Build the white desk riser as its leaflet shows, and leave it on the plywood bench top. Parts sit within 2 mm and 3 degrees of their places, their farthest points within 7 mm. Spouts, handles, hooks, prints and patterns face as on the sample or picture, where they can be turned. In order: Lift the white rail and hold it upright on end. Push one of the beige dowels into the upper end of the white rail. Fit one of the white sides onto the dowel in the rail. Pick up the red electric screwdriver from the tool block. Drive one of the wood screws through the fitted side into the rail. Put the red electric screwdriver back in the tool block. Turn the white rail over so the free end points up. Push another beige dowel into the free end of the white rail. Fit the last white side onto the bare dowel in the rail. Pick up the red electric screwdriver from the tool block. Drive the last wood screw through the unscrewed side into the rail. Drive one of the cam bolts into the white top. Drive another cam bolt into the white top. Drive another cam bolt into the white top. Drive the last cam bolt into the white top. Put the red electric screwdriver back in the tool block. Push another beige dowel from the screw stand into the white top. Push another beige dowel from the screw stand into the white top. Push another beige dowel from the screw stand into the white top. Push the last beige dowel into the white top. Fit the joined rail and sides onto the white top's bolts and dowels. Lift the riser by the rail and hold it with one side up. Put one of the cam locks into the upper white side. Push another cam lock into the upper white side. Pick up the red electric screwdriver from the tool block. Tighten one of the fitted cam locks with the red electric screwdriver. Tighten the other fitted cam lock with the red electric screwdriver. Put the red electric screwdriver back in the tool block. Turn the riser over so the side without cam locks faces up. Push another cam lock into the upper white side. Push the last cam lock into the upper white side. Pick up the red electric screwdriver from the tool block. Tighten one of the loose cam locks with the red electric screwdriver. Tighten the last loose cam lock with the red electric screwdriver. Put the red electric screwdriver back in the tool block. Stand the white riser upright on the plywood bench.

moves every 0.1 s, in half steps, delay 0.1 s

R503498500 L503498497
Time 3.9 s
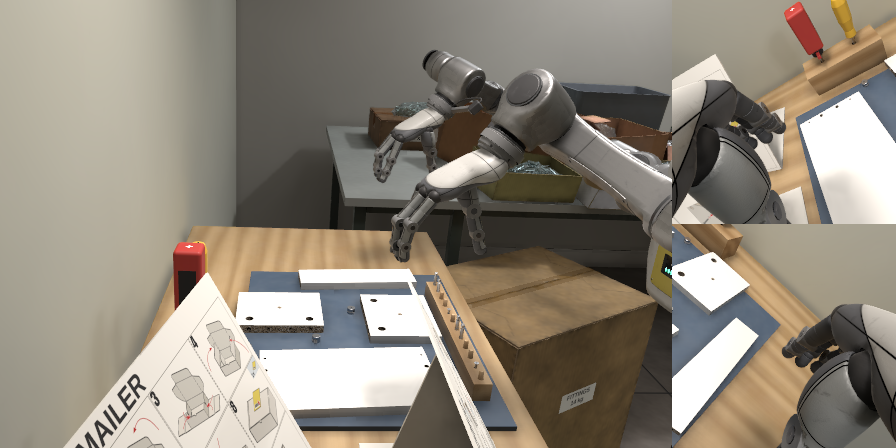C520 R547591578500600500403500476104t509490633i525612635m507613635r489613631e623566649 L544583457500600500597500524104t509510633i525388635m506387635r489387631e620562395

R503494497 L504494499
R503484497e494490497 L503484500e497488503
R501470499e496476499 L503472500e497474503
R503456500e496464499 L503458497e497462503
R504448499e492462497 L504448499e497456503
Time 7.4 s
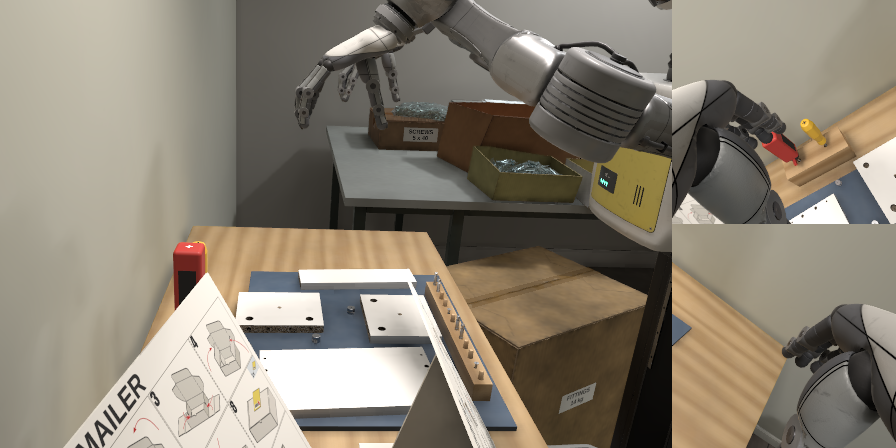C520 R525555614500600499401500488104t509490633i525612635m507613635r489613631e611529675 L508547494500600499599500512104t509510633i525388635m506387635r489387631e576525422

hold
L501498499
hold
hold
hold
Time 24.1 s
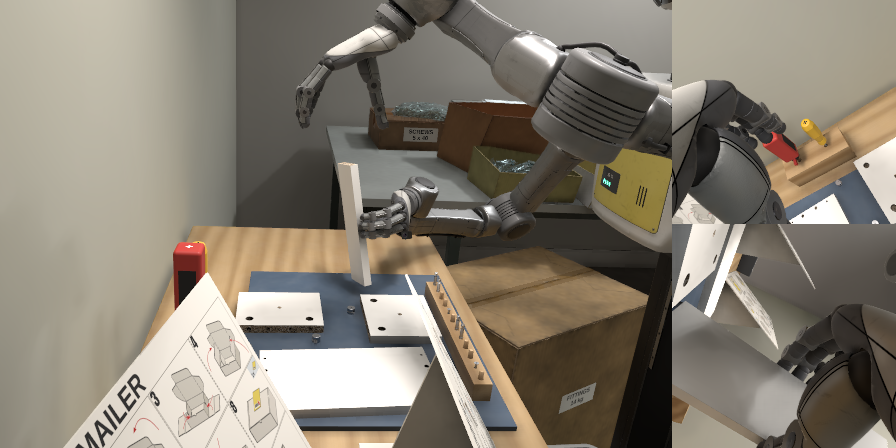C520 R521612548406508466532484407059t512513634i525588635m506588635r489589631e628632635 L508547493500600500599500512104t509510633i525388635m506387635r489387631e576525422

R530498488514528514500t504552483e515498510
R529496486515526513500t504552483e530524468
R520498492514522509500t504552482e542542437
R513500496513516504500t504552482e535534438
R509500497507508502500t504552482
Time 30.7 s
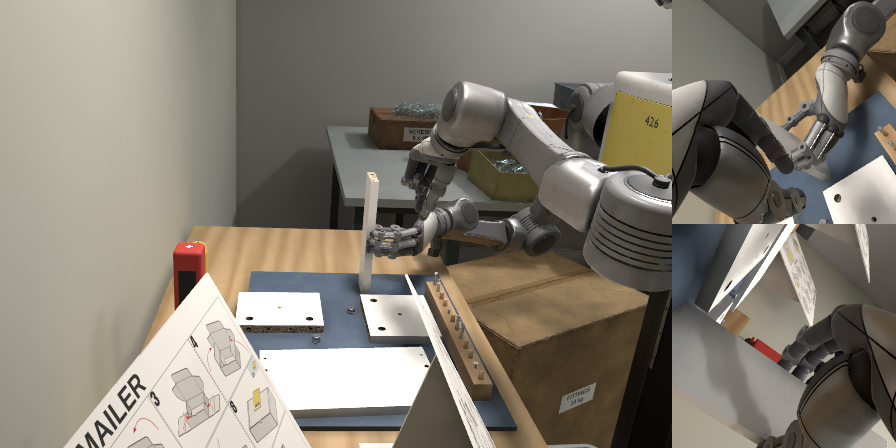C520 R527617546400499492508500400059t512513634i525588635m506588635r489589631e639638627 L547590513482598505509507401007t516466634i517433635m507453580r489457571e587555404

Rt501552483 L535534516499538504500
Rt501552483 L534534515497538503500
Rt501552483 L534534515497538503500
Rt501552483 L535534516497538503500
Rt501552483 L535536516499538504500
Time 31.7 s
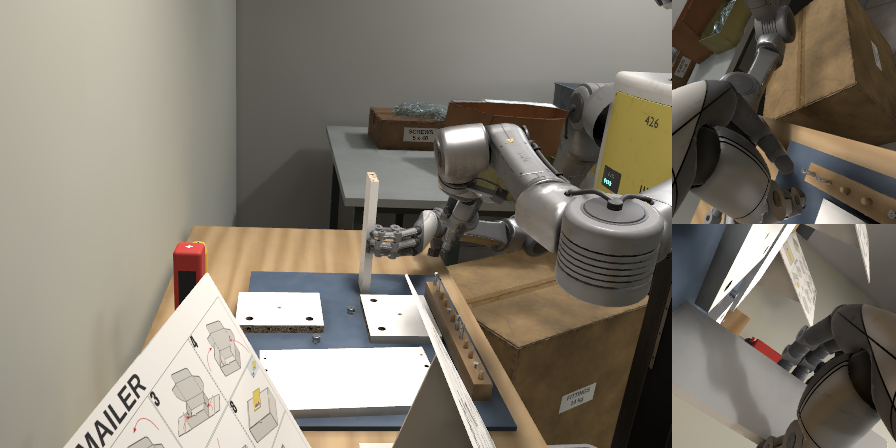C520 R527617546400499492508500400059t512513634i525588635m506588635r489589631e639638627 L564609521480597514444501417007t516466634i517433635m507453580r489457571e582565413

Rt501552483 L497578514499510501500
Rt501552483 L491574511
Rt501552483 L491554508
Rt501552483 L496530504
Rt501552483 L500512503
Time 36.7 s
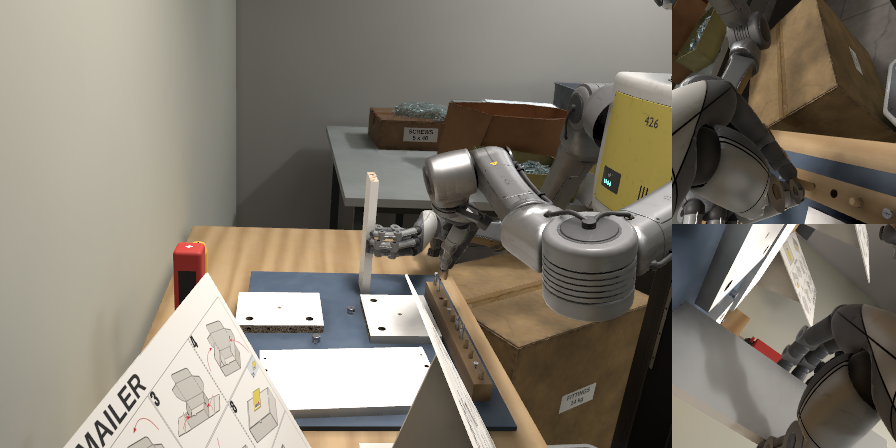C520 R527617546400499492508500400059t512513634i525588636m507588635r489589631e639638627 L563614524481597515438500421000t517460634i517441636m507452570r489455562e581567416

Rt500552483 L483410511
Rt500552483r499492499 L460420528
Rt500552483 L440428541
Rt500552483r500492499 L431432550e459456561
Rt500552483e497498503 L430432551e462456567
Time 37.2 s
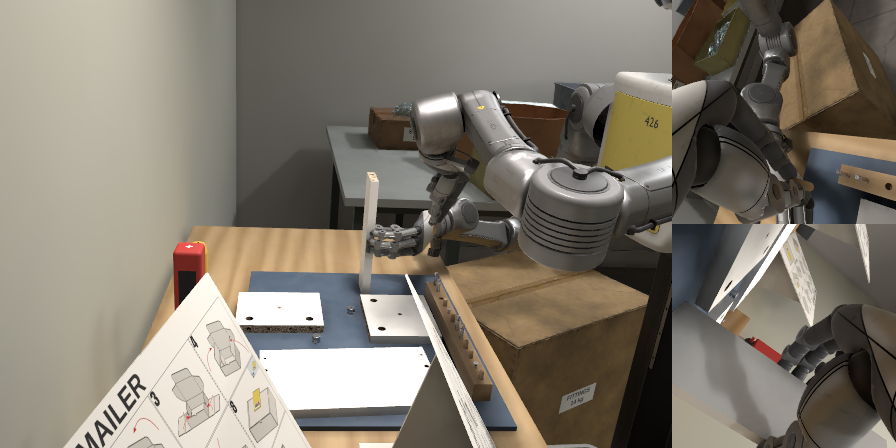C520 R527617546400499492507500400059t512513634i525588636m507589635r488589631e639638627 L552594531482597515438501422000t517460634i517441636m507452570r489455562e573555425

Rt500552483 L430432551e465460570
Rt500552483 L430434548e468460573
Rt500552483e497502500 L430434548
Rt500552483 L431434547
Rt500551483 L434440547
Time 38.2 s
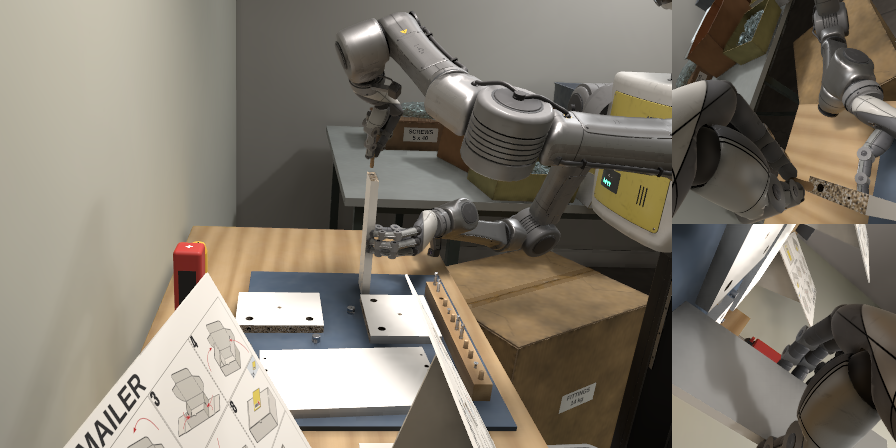C520 R527617546400499492508500400059t512513634i525588636m507589635r489589631e639638627 L525573550482597515438501422000t517460634i517441636m507452570r489455562e562541455

Rt500552483 L503502497
Rt500552483
Rt500552483
Rt500551483
Rt500551483 L501502499501500499500
Rt500551483 L503506497504500496500t500492498i501507497
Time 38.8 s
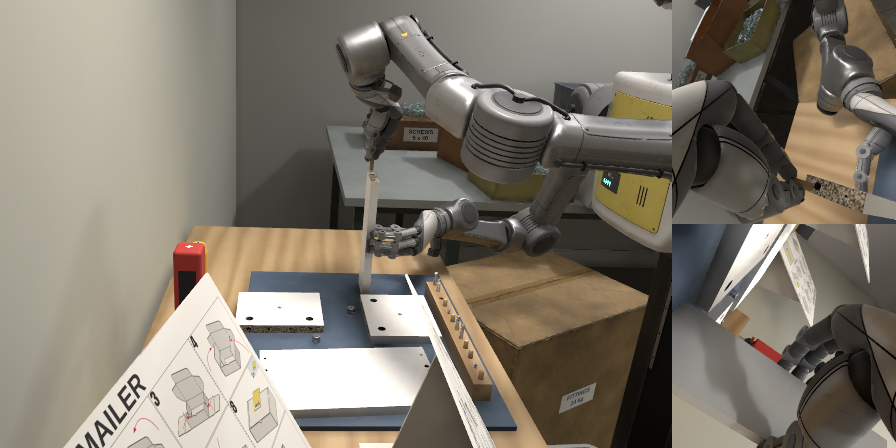C520 R527617546400499492508500400059t512513634i525588636m507589635r489589631e639638627 L525574550482597515438500422000t517460634i517441636m507452570r489455562e562542454

Rt500551483 L503508497504500496500t500492498
Rt500551483 L503510497504500496500t500492498
Rt500552483 L501508499t500493498
Rt500552483 L501506499t500493498
Rt500552483 Lt500493498
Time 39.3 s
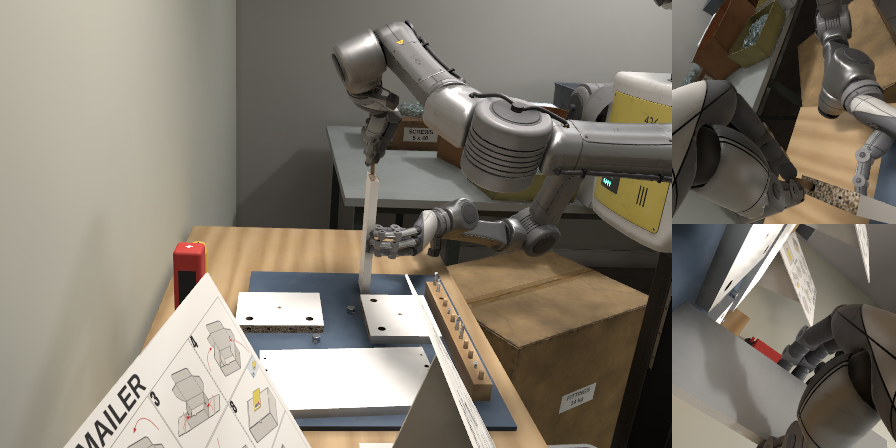C520 R527617546400499492508500400059t512513634i525588636m507589635r489589631e639638627 L525576550485597518438505422000t517460635i517441636m507452570r489455562e562544454

Rt500551483 L504502499t500493498
Rt500551483 Lt500493498
Rt500552483 Lt500493498
Rt499552483 Lt500492498
Rt499551483 Lt500493498
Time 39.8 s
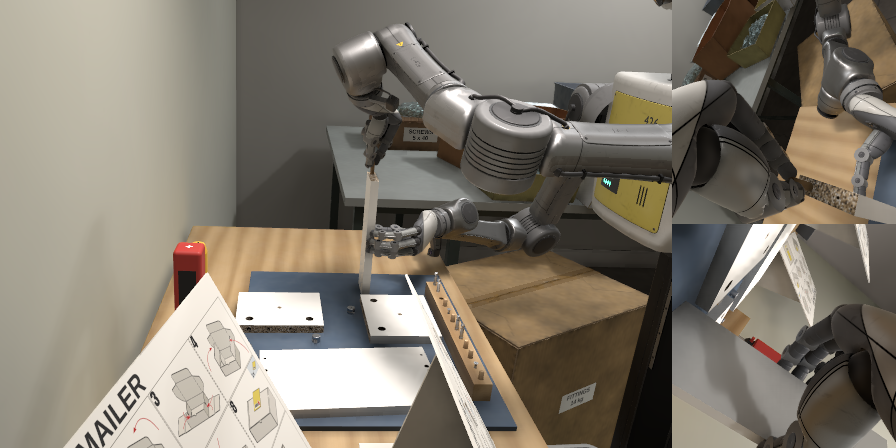C520 R527617546400499492508500400059t512513634i525588636m507589635r489589631e639638627 L525577550485597518438505422000t517460635i517441636m507452570r489455562e563545454

Rt499551483 Lt500494498i501505498
Rt499551483 Lt500498499i500502499
Rt499552483 Lt500501500i500500499
Rt499552483 Li500499500
Rt499552483 Lt500501500
Rt499551483 Lt500501500i500499500
Rt499551483 Lt499503500i499497500
Rt499551483 Lt499504500i499494500m500500502r500501503
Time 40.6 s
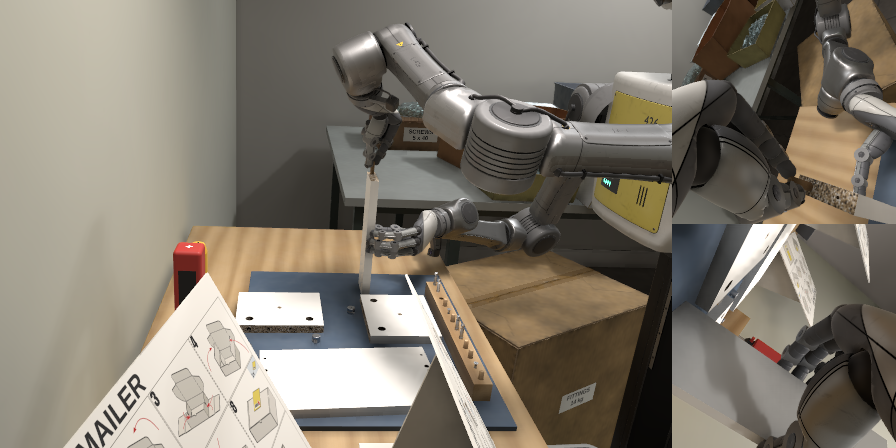C520 R527617546400499492508500400059t512513634i525588636m507589635r489589631e639638627 L525577550485597518438505422001t516462635i517439635m507452570r489455562e563545454

Rt499552483 Li499495500m500501505r500501506
Rt499552483 Lt500501500m500500505r500501506
Rt499552483 Lm500499504r500501505
Rt499551483 Lm500500502r500501504
Rt499551483 Lm500500502
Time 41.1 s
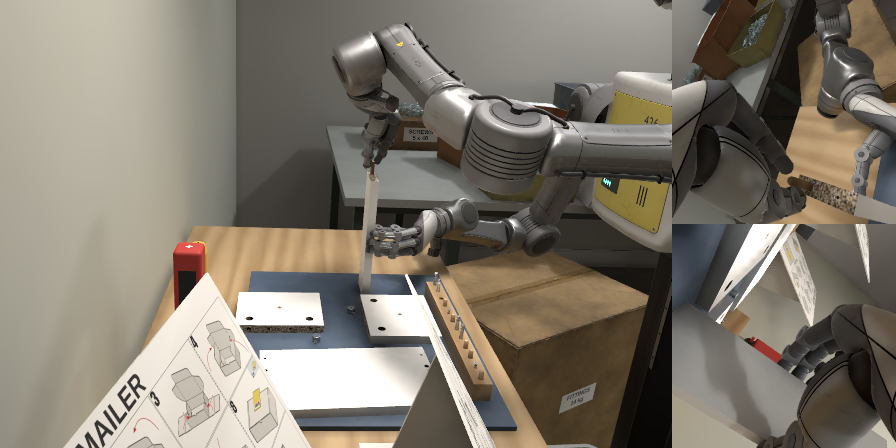C520 R527617546400499492508500400059t512513634i525588636m507589635r489589631e639638627 L525577550485597518438505422007t516465635i517433635m507452575r489456568e563545454

Rt499552483 Lm500500502
Rt499552483 Lm500500502
Rt499552483 Lm500500502
Rt499551483
Rt499551483m500483496 Lm500501501
Rt499551483 Lm500501501
Rt499552483 L501496499
Rt499552483 L501490499
Rt499552483 L501482499499500499500
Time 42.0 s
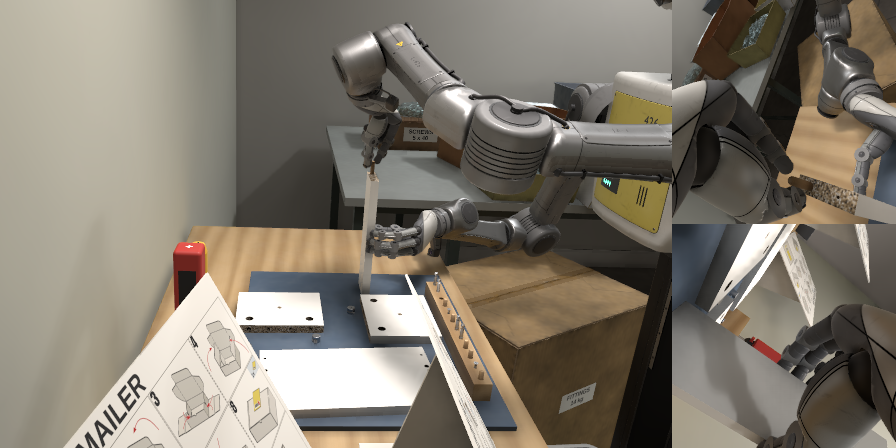C520 R527617546400499492508500400059t512513634i525588636m507588635r489589631e639638627 L525576550485597518438505422006t516465635i517433635m507453580r489457571e562545454

Rt499552483 L497478494493500496500
Rt499552483 L493480490485500490500
Rt499552483 L489488488480500485500
Rt499552483 L489496488479500484500
Rt499551483 L493504490485500487500
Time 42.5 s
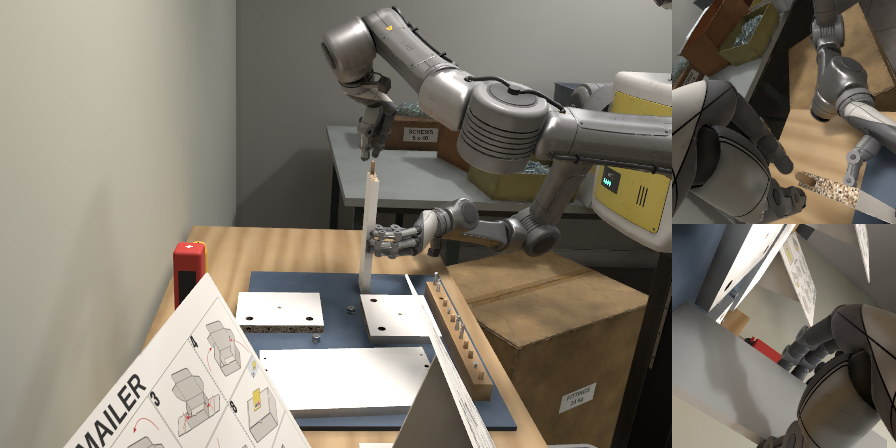C520 R527617546400499492508500400059t512513634i525588636m507588635r489589631e639638627 L523573548493599508438502421006t516465635i517433635m507453580r489457571e562540459

Rt499551483 L497510494
Rt499551483 L501514496
Rt499552483 L503516497e499504501
Rt499552483e497500503 L501520499
Rt499552483 L500524497
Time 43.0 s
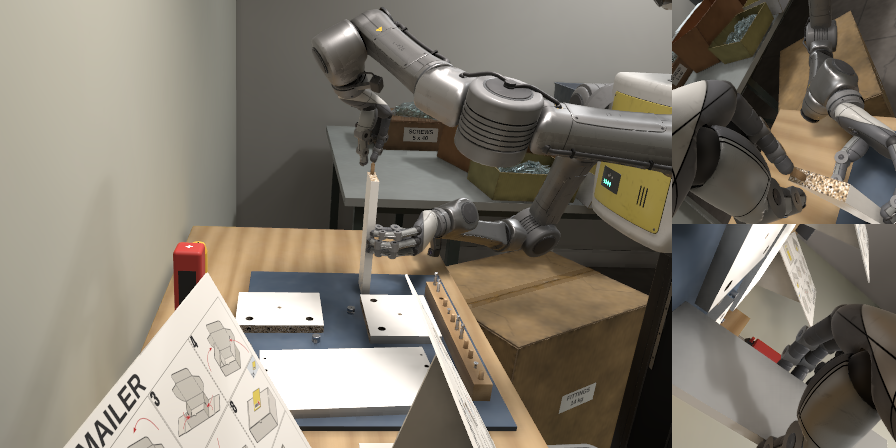C520 R527617546400499492508500400059t512513634i525588636m507588635r489589631e639638627 L523575548497600503438501421005t516465635i517434635m507453580r489457571e562538464

Rt499551483 L499528496
Rt499551483 L500532494i500499501
Rt499551483 L500534494
Rt499552483 L499536496
Rt499551483 L497536494i499498502
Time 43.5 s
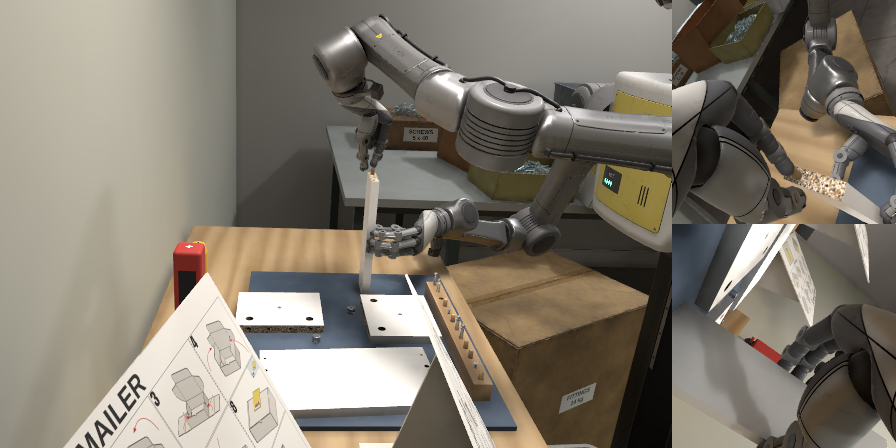C520 R527617546400499492508500400059t512513634i525588636m507588635r489589631e638638627 L523578548497600504438502421004t516465635i517436634m507453580r489457571e561541464

Rt499551483 L497536494i499496502
Rt499551483
Rt499552483 Li499494502
Rt499552483
Rt499552483 Li499493502
R499500499t499552483
Rt499552483 Li499492502
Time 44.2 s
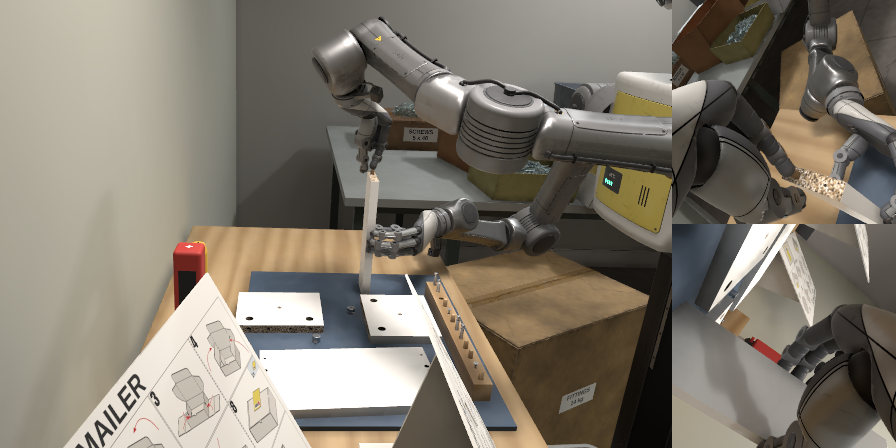C520 R527617546400499492508500400059t512513634i525588636m507588635r489589631e638638627 L523578548497600505438502421004t516465635i517437635m507453580r489457571e561541464

Rt499552483
Rt499552483 L499532493i499491503
Rt499552483
Rt499552483 Li499490503
Rt499552483r501492499 Li499490502
Rt499552483
Rt499550484i499472494m499484496 Li499489502
Rt498525496i500486499m499492499r500496500 L499530496
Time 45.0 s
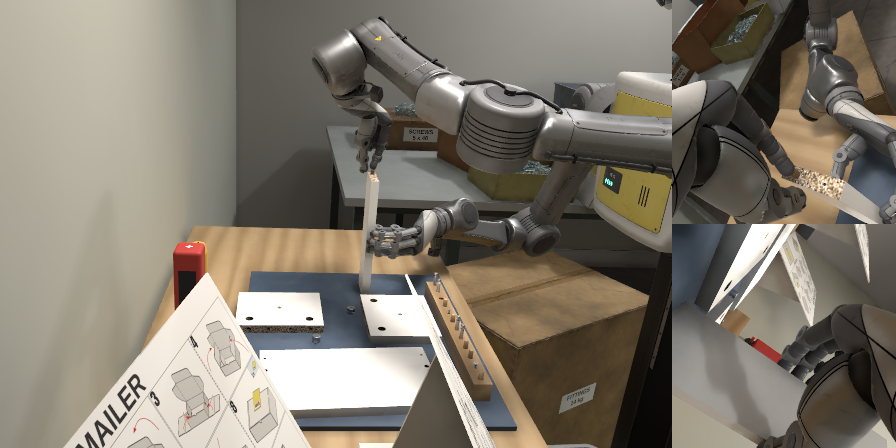C520 R527617546400499492508500400060t512512634i526588636m507588635r490589631e638638627 L523578548498600505438502421005t516465635i517435635m507453580r489457571e561541463

R500502500t500499500i499500500m500500501r499500500 L499526496
Ri499501500m500501500r499501500 L499522496
Rr500501500 L500518497i499490502
Rt500501500i500501500m500501500r500501500 L499516499i499490502
Rt500500499i500501500m501501500r500502500
R501498499t500497500i500505500m501505500r500505500 L501516499
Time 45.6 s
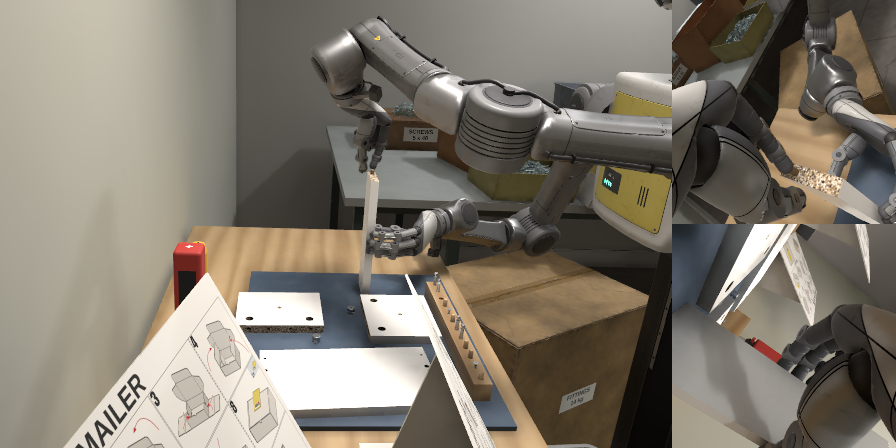C520 R527618546400499492508500400065t512509633i525591636m507591636r489591631e639638627 L523578547498600504438502421006t516465635i517432636m507453580r489457571e561541464

R501496499t499493500i500508500m500508500r500508500
Rt499492500i500510500m499510500r500510500 Li499493501
R497498500500502500500t499493500i500510500m499510500r500511500 Li500501500
R490496498499504501500t499495500i500508499m500509499r500509500 Li501507499
R480496497500508500500i500504500m500504500r500504500 Li501507499
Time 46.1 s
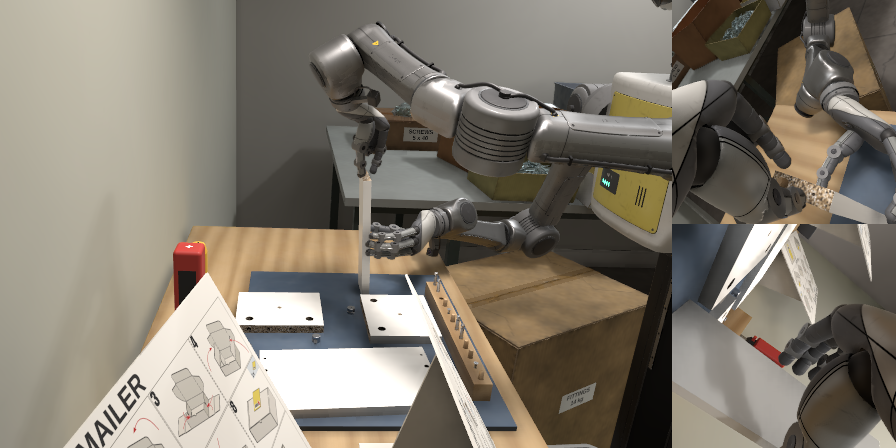C520 R526617547400499494506500400089t510500633i525604636m507605636r489606632e639639625 L522580547497600503438500421008t516465635i516428637m507453580r489457571e561542463

R469498497500512500500t500499500i500501500 Li500506499
R463498496500512500500i500498500m500498500r500498500
R468498498500510500500i500497500m500497500r500497500
R477498500499508499500
R489498500499506499500
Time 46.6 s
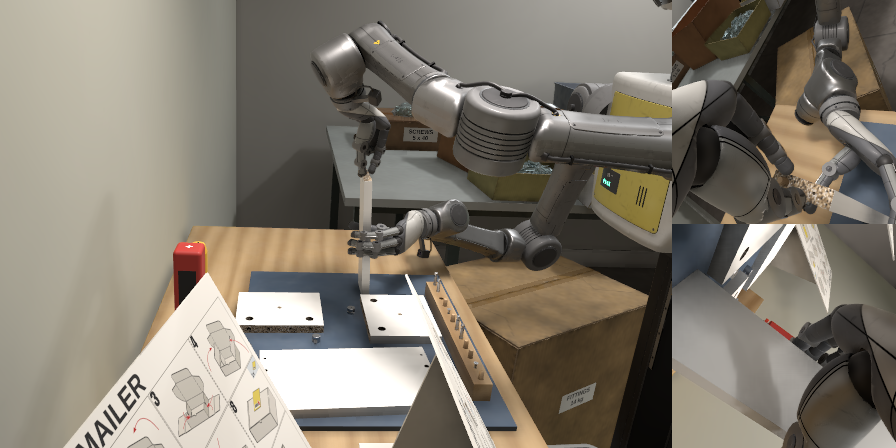C520 R517617547400499503497500400089t510499633i525603635m507604636r489604631e637643613 L522580547497600503438500421006t516465635i517434636m507453580r489457571e561541463

hold
hold
Rt500502501
Rt501506501i500496500m500497500r500497500
Rt501506500i500495500m500496500r500496500
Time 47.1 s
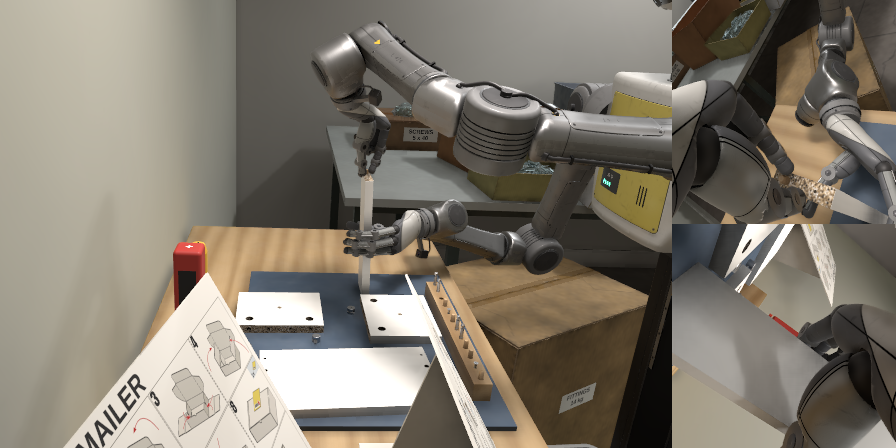C520 R517617547400500504496499400085t510501634i525602635m507602636r489603631e637643611 L523580547497600503438500421006t516465635i517434636m507453580r489457571e561541463

Rt501503500i500495500m500496500r500496500
Rt501503500i500495500m500495500r500495500
Rt501504500i500495500m500495500r500495500
Ri500495500m500495500r500495500
Rt501504500i500495500m500495500r500495500
